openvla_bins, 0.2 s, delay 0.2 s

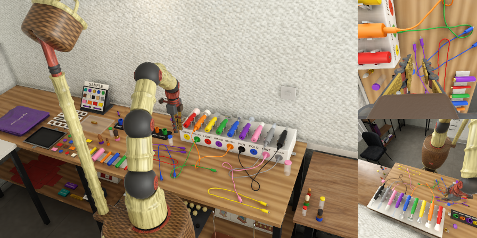R -10 52 1981, 10 82 56, -45 54 -71, 23. Base. Camera 1319, -11 -82 -57

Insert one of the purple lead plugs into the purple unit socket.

134 151 147 129 122 125 44 128 128 128
